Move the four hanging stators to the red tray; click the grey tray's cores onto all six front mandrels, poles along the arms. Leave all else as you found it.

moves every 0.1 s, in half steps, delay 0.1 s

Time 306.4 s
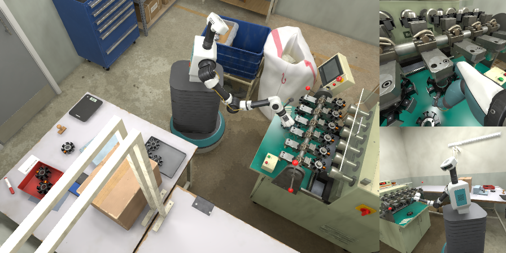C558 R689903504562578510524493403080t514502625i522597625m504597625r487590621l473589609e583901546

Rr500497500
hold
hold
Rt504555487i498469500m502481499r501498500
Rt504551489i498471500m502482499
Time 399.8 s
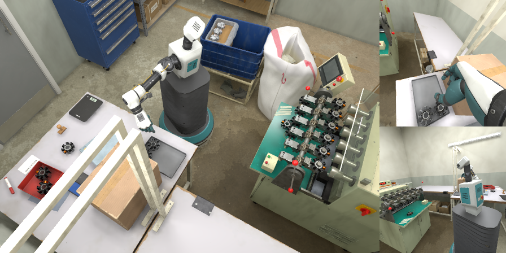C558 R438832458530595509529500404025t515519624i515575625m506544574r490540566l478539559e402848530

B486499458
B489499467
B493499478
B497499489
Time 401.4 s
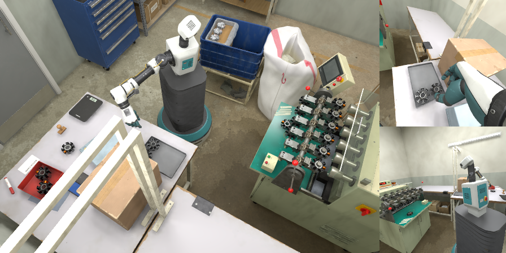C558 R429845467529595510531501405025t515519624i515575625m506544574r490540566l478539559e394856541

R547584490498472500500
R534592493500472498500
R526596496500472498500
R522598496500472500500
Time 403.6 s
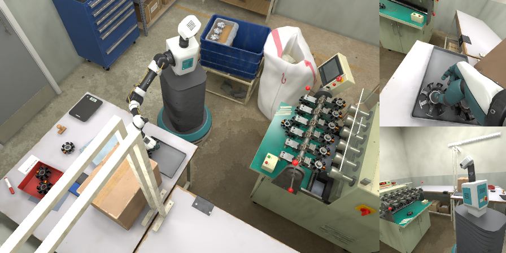C558 R443905463520595523574500433025t515519624i515575625m506544574r490540566l478539559e404880544

R502526502
R500520502
R500512504
hold
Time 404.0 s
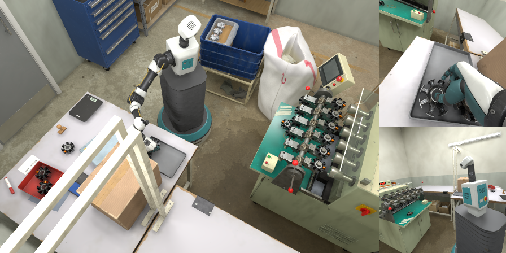C558 R443910463520595523574500433025t515519624i515575625m506544574r490540566l478539559e405882544

hold
hold
Rt500513500i500488500
hold
Rt500512500i501488500
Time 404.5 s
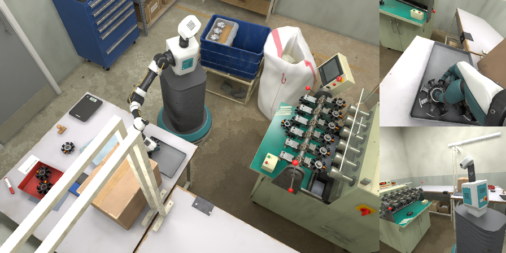C558 R443910463520595523574500433014t515527625i515568626m506544574r490540566l478539559e405882544

Rt500506498i501493498m500500499r500500499
Rt502517494i503482494m500500497r500500497l501500498
Rt503528488i505472488
Rm500500497r500500497l501500497
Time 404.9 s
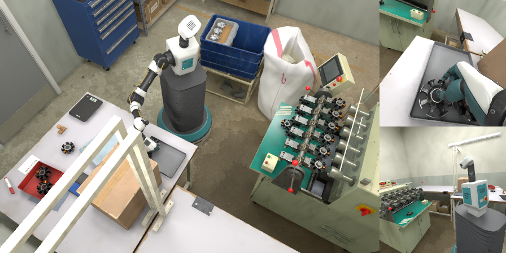C558 R443911463520595523574500433012t515528624i517566625m506544572r490540564l479539558e405882544

Rt503531488i504470487m500500497r500500497
R500486502m500500497l501500497
R500472502t505530489m500500497r500500497
R500458502
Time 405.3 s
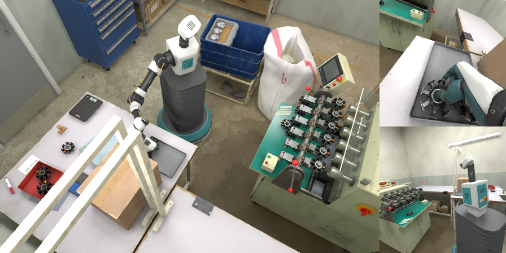C558 R443909463520595523574500433012t513528624i515566625m506544568r490540561l479539555e405882544

R500448504t507531488i505471488m500500497r500501497l500500498
R502436504
R502422502500502500500i505471488m500500497r500501498l500501498
R502420502502510500500
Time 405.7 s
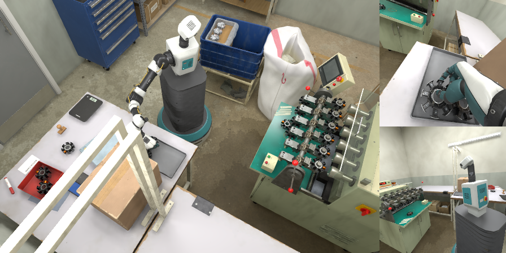C558 R443898463521595523574500433011t513528624i519565626m506544565r490541558l479539553e404878542

R506428501502520500500t508531487m500501498r499501498l500501499
R508444501500530500500
R510458499500536500500
R510468499500540500500r500502499l500501499
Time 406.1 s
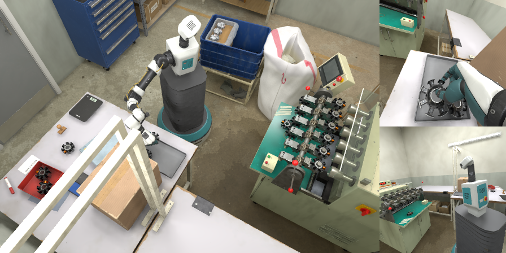C558 R444887462525595519561500420012t516528624i515566625m506545563r490542556l479540552e400874543

R512470499500540500500
R512470501500540500500
R512468501500540500500
R512470499500540500500
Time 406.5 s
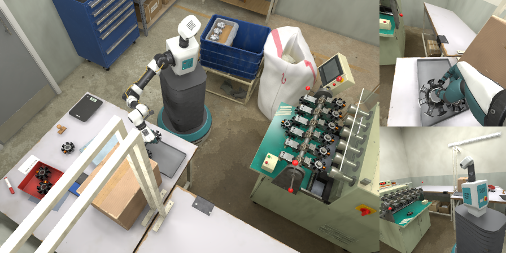C558 R446882462529595511537500407012t517528624i515566625m506545563r490543556l478541551e397873545

R512470499500540500500
R514470499500540500500
R514470501502540502500
R512472501502536502500
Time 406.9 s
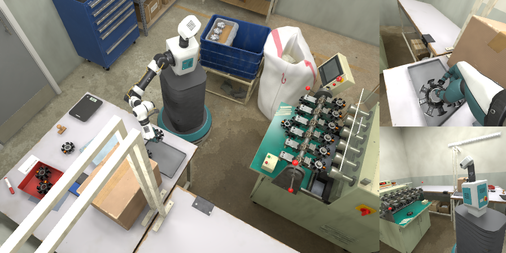C558 R449877460531595503510500400012t517528624i515566625m506545563r490543556l478541551e403878543

R510474501500530500500t503531488
R506480501500520500500
R502488502500510500500
hold
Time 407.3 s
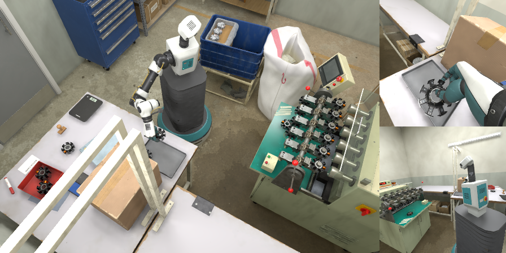C558 R450873460531595498494500400012t516528624i515565625m506545563r490543556l478541551e410881540

hold
R502496504
hold
B503501506
B509503517
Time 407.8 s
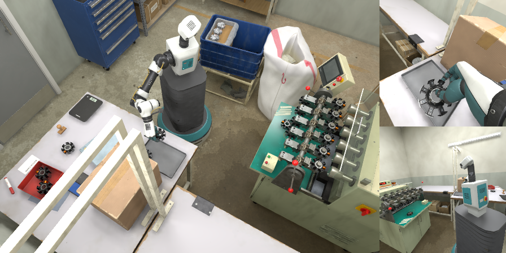C558 R450874460531595498494500400012t516528624i515565625m506545563r490543556l478541551e410882539

B516506531
B522508543
B528510554
B532512563
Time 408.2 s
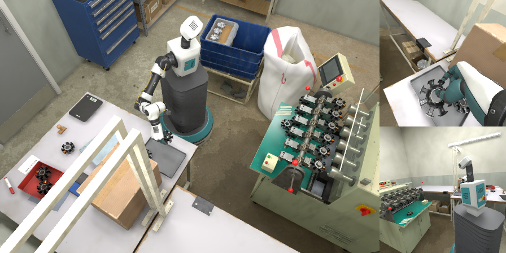C558 R472874452531595501504500400012t516528624i515565625m506545563r490543556l478541551e428882525

B536514570
B538516576
B540517579
B541517582
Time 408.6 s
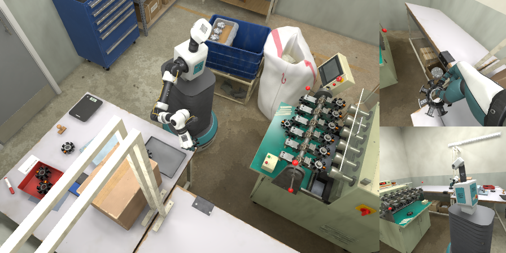C558 R520874441530595508524500403012t516528624i515565625m506545563r490543556l478541551e464882503

B540516580
B539516579
B536515573
B533513565
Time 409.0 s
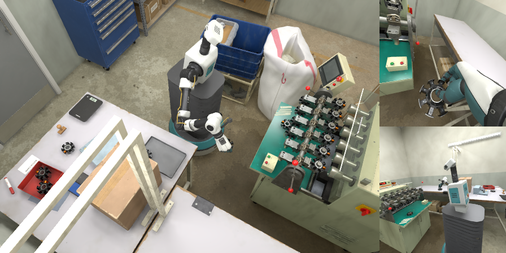C558 R575874442527595514546501411012t516528624i515565625m506545563r490543556l478541551e505882490

B528511557
Rt503532487 B523509546
B517506533
B511503521
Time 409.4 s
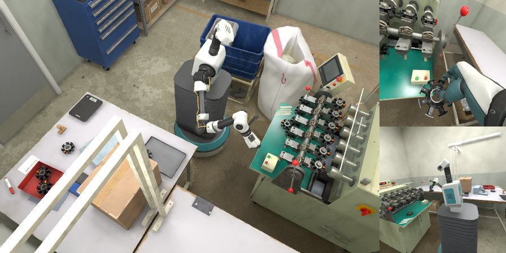C558 R612874450525595518559500419012t516528624i515565625m506545563r490543556l478541551e531881486

hold
hold
hold
hold
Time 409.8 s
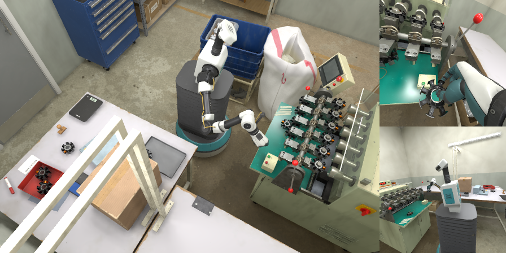C558 R617874451524595519561500420012t515528624i515566625m506545563r490543556l478541551e534881485

hold
hold
hold
hold
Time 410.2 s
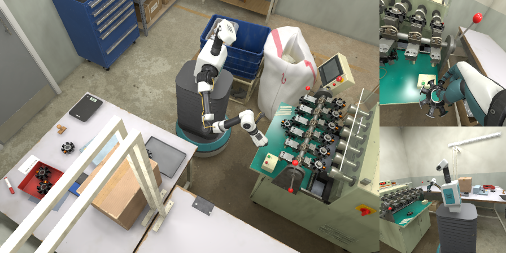C558 R617874451524595519561500420012t515528624i515566625m506545563r490543556l478541551e534882486

R500494502
R516494503500504500500
R536492503500510500500
R565490505502518500500
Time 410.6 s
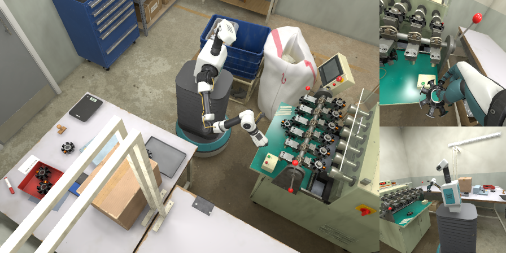C558 R619874451525595519559500419012t515528624i515566625m506545563r490543556l478541551e542884488

R587490507502524502500
R599488510502526502500
R603488509500526502500
R603486507500528502500
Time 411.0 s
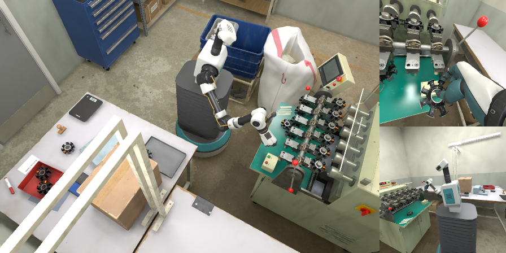C558 R636873452527595516546502411012t515528624i515566625m506545563r490543556l478541551e572884502

R601488506500528502500
R595490504500526502500
R584496499500520500500
R569506490500514500500
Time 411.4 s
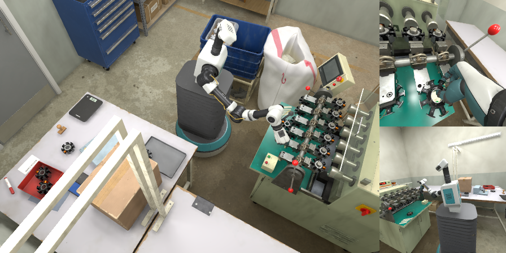C558 R656872452528595512530504405012t515528624i515566625m506545563r490543556l478541551e590874513

R553514484
R533518485
R517514493
R506512498
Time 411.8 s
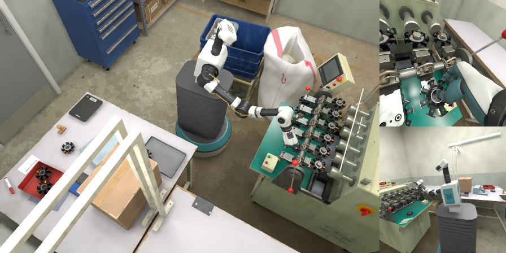C558 R666876449528595511526504403012t515528624i515566625m506545563r490543556l478541551e593869514

R500508500
R498504502
hold
R498500502500500500500
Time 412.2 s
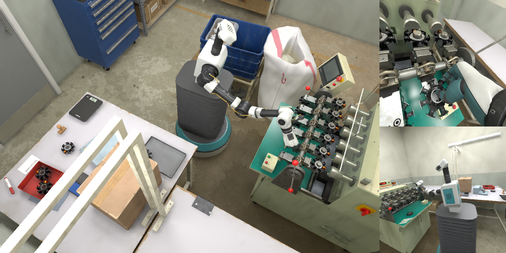C558 R666877449529595511526503403012t515528624i515566625m506545563r490543556l478541551e593870514

hold
hold
Rt502516495i502485495
R498500502t499500500i500499500
Rt500498500i500502500
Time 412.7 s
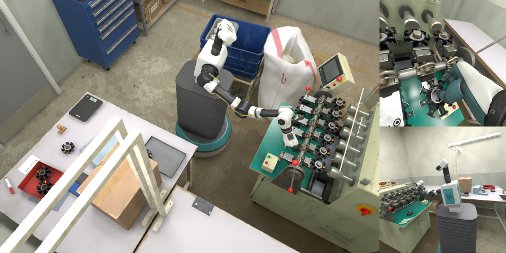C558 R666877449529595511526503403014t515527624i515566625m506545563r490543556l478541551e593870514

Rt500497500i500504500
Rt500493500i500508500m500500502r500499502l500499501
Rt500493500i500508500m500499506r500496504l500498505
Rt500496500i500503500m500500506r500499505l500499504
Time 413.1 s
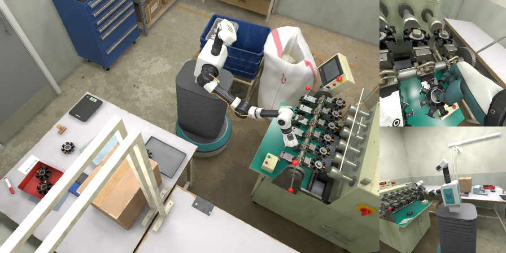C558 R666878449529595511526504403024t515520625i515574625m506544566r490542558l478540552e593870514

Rm500500506r500499503l501499503
Rt500501500m500500505r500501504l501500502
Rm500499504
R498490504m500500502r500501503l500500502
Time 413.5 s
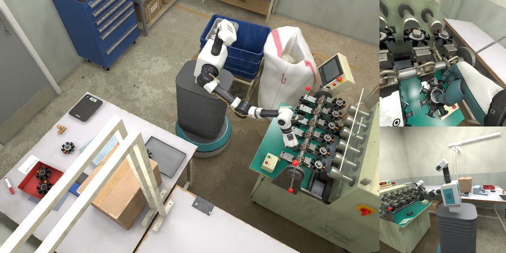C558 R666878449529595511526503403024t515520624i515574625m506544573r490541563l479540556e593870514

R498476504m500500502r500500502l500500502
R499462506500500496500m500500501
R495458508499500490500r500499501l500500502
R491464515498502482500r500499501
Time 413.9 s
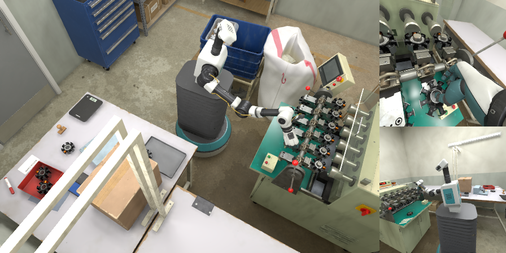C558 R666873449531594511526503403024t515520624i515574625m506544574r490541565l478539558e593869514

R486474521498502472500
R484482525499502466500r500499501
R482484526499500466500l501500500
R484486523499500468500
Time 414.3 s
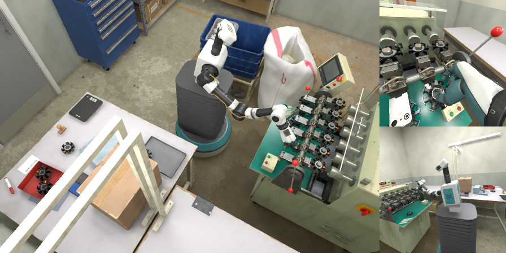C558 R664869453550586510524496403024t515520624i515574625m506544574r490540566l478539559e587880514

R488488521498502474500
R491490517499502484500
R497492510499500492500
hold
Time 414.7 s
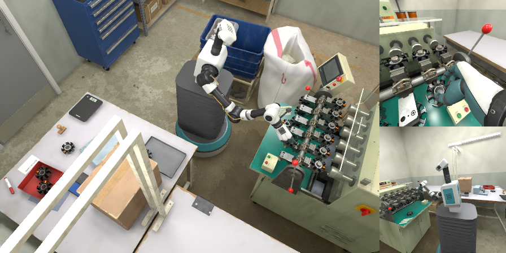C558 R663867456561579508523492403024t515520624i515574625m506544574r490540566l479539559e583886515

hold
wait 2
Rt500497500i500505501m500500504r500500501
Rt500487502i501514502m499505523r500498512l501498506
Rt500476501i502524501m497528544r498513541l501500525
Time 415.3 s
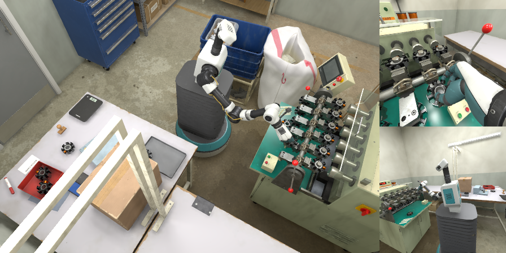C558 R663867456561579509523493403026t515519625i515577626m506543577r490540567l479539559e583886515

Rt500473498i505525498m497552544r497539553l497523545
Rt501480497i505517497m496551527r497565540l490556539
Ri504508498m501536507r499549516l492558519
Rt500496499m501518500r500528501l496542497
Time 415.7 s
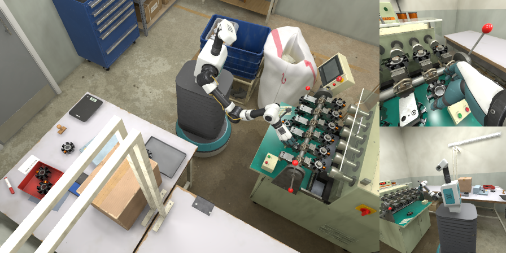C558 R663867456561579509523493403095t515489624i520603625m502594626r487587624l473575609e583886515

Rr500512498l500518493
R500498502
R502508504l501502499
R504522506502500500500
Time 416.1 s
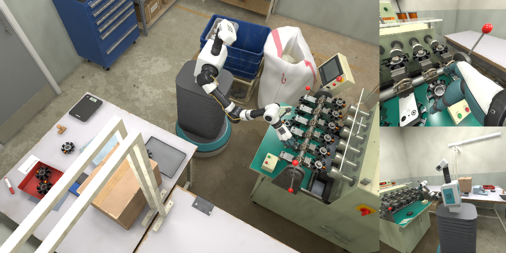C558 R663867456561579508523493403096t515488623i521606624m504607625r487606622l472603602e583887515

R506532505
R506534503l500501500
R504534504
R502532504
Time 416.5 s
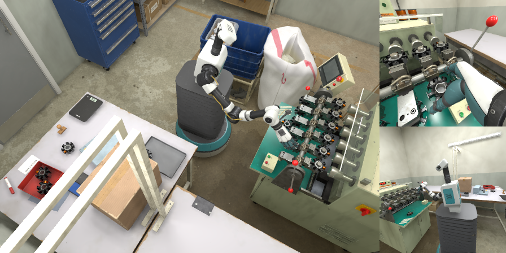C558 R664874456561578509523494403096t515488623i521606624m504607625r487607622l472604602e581890516

R500528504
R500524504
R500512504
hold
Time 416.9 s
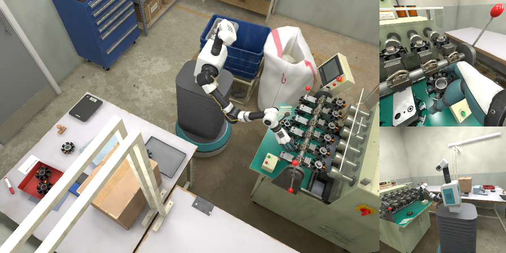C558 R665880456561578509523493403096t515488623i521606624m504607625r487607622l472603603e579893518

hold
Rt500505501m500494500r500494500l500495503
R498498502t500512501m500488500r500488500l500490505
Rt500514501m500488500r500489500l500490505
Rt500511500m500489500r500489500l500496502
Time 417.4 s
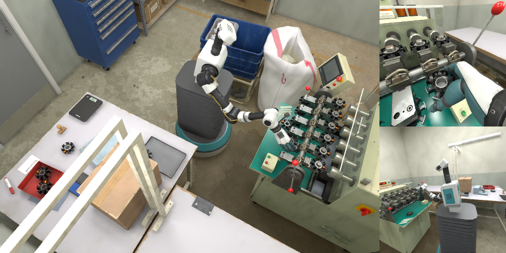C558 R665880456561578509523493403091t515496624i521607624m504598625r487598622l472596607e579893518

Rt500513502i499490503m500499500r500502500l500504498
Rt502536500i499478505m500493500
Rt504557491i499467505m501486500
Rt504559489i499468504m501484500
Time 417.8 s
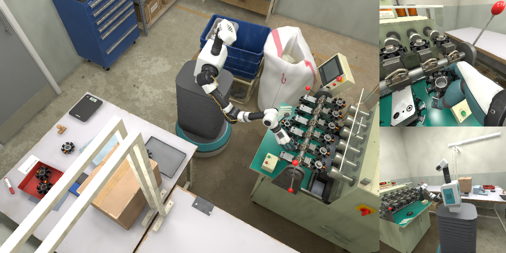C558 R664880456561578509523493403085t516501625i521604625m503597625r487597622l473595607e579893518

Rt503558486i499465504m501481499r500497500l500501500
hold
R500496504
R496486504
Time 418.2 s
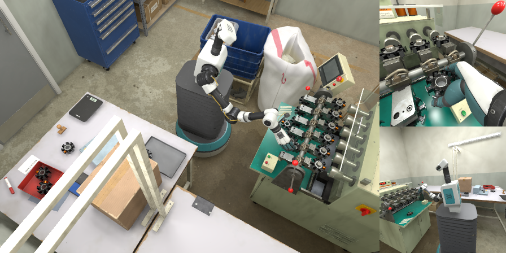C558 R664880456561578510523494403083t516502625i522603625m504597626r487595622l473596607e579893518

R489476507
R461474511
R429482520
R406490524
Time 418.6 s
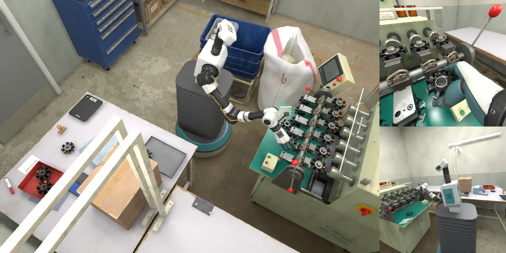C558 R660878458561579509523494403083t514502625i522603625m504597625r487595622l473596606e575895516

R404494524
R419518521
R443548517
R471578510
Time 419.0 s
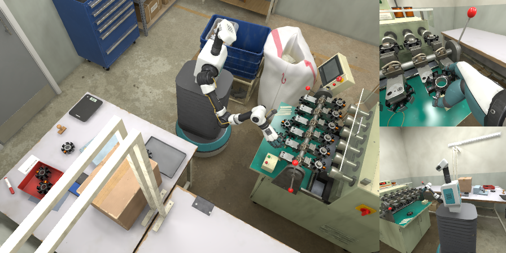C558 R643880462561578509523493403083t514502625i522603625m504597625r487595622l473596606e558904513

R488592505t506557486m500480498
R500600504
R506594501
R524568498
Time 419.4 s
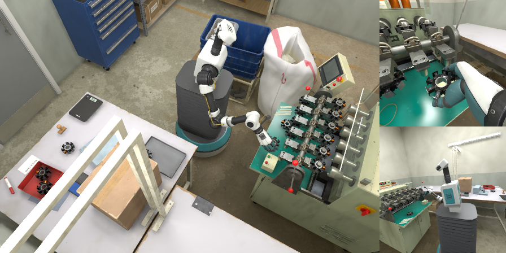C558 R641899462561578509523494403083t514502625i522603625m503597625r487595622l473596606e549911519

R544536492
R549508492
R542496493t507557486i498467503m501480499
R522490496
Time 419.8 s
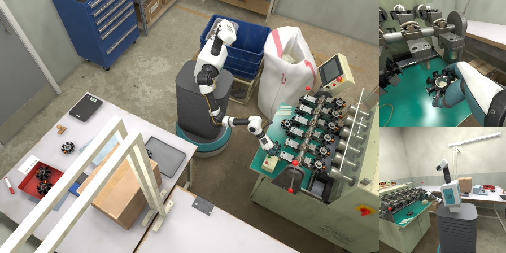C558 R649907460561579510523494403083t514502625i522603625m503597625r487595622l473596606e556910522

hold
hold
hold
hold
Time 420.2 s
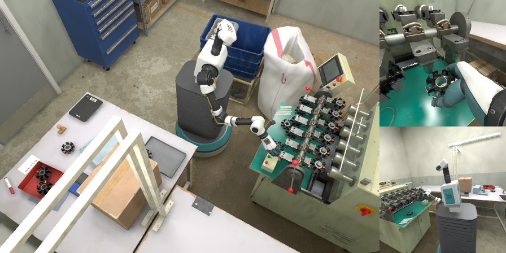C558 R651907460561578509523494403082t516502625i521602625m503597625r487595622l473596606e558909522

R512496501
R528494498
R542494494
R544492494
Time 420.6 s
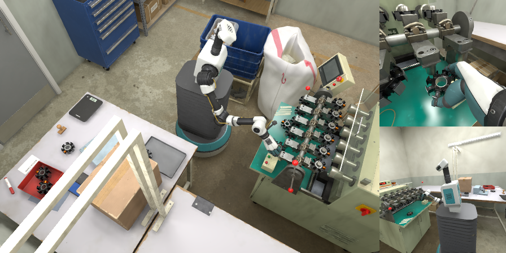C558 R655907459561578509523494403082t516502625i521602625m503597625r487595622l473596606e562907522

R540494495500498498500
R532492495
R518488498
R506482501
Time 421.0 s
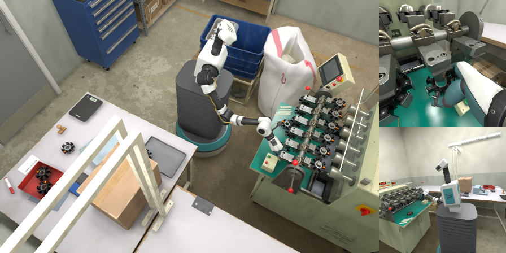C558 R662906458562578510524494403082t516502625i521602625m503597625r487595622l473596606e568904523

R498480502t504557486i499469503
R498478502
R498480502
R498482502
